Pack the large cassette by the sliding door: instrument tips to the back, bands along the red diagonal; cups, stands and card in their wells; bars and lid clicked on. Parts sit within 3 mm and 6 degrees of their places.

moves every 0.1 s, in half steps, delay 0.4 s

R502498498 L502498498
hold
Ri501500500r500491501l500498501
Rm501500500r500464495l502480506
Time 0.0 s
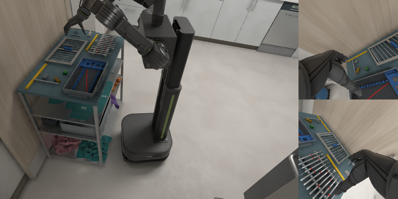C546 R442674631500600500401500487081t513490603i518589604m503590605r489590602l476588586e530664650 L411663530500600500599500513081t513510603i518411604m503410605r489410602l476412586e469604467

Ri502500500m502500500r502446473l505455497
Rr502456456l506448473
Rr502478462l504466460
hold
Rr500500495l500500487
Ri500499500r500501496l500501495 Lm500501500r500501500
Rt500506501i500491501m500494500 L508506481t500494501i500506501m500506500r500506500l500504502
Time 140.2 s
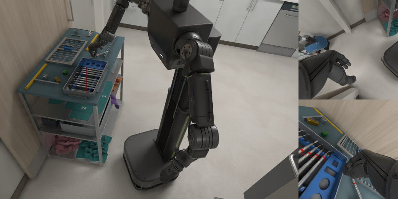C546 R426721558495600501402495518000t513535605i520542606m505543605r492534555l482533550e484618584 L555775372524597509590474536030t513482605i518439605m503440605r490439602l477438592e565655357

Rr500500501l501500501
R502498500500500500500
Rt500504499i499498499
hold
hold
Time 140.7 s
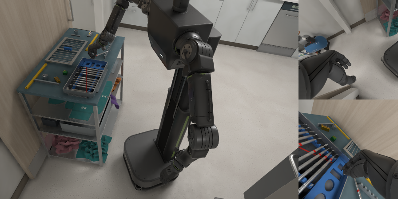C546 R426721554495600500400495508000t513535605i520542605m506542605r492534552l482534547e484618584 L555775372524597509590474536030t513482605i518439605m503440605r490439602l477438592e565655357

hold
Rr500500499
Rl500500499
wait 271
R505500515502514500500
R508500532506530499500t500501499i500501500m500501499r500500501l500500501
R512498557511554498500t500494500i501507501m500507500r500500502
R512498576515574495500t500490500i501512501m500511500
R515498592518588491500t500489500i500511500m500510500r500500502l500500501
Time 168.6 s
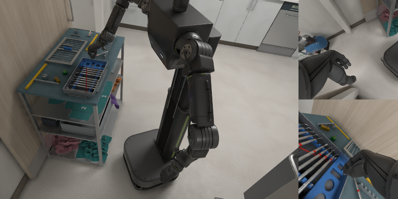C546 R426721555495600500400495508000t513535605i520542605m506542605r492534552l482533547e484618584 L555775372524597509590474536030t513482605i518439605m503440605r490439602l477438592e565655357

R516500601518596489500t500493500i499507499r500500502l500500501
R517500603519598485500l500500501
R516504599517592485500l500500501
R514518578513574486500
R510536553508552491500
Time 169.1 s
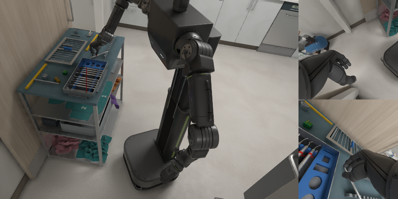C546 R428721568500600510413495549014t513526605i521553606m506553605r492534554l482533549e483619584 L555775372524597509590474536030t513482605i518439605m503440605r490439602l477438592e565655357

R507540528503530494500
R504532513
R503518505
hold
hold
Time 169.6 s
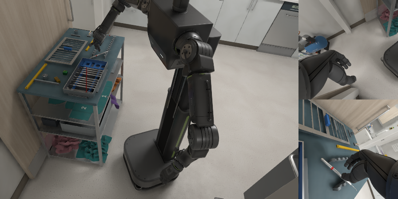C546 R431725585516598514451495587017t513524605i520554605m506554605r492534556l482533550e480624581 L555775372524597509590474536030t513482605i518439605m503440605r490439602l477438592e565655357

hold
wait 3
R502516500500498502500
R502532500497496506500
R502542500
R502540500
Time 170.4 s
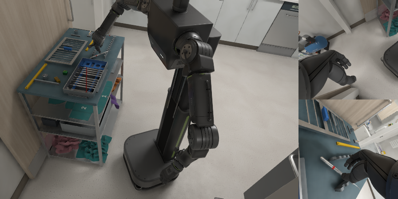C546 R431728586517598514454495589017t513524605i520554605m506554605r492534556l482533550e479628579 L555775372524597509590474536030t513482605i518439605m503440605r490439602l477438592e565655357

R502526500
Rt500504500i500498500m500498500
Rt500506500i500496500m500496500
Rm500496500
Rt500505500i500496500m500495500
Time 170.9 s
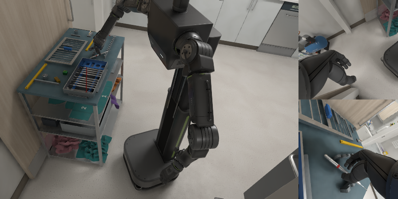C546 R431735586515598513453496588017t513524605i520554605m506554605r492534556l482533550e478632578 L555775372524597509590474536030t513482605i518439605m503440605r490439602l477438592e565655357

Rt500505500i500496500m500495500
Rt500501500i500496500m499500500
Rt500504498i500499499m499499499
Rt500506497i499499499m499498498r500500498l501500499
R502498500t501508498i499498499m500496499l501500498
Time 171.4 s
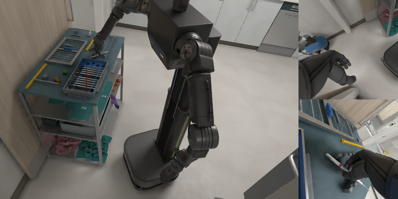C546 R431736586515598513452495588008t513530605i520550605m506550605r492534556l482533550e478633577 L555775372524597509590474536030t513482605i518439605m503440605r490439602l477438592e565655357

R502482500t501506499r500500497
R502462500l500500498
R503434496500496502500
R502418490500488502500t500506498r500501498
R500426467500464502500
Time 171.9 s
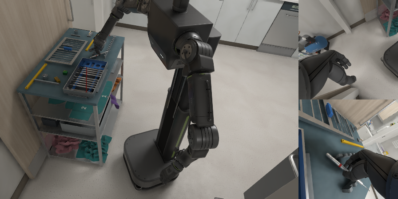C546 R431736586515598513452496588007t513531604i520550605m505550605r492534554l482533548e478633577 L555775372524597509590474536030t513482605i518439605m503440605r490439602l477438592e565655357

R497450442498440502500
R495476420497418504500
R495490409495408503500
R494498403495402503500
R494500401493400503500
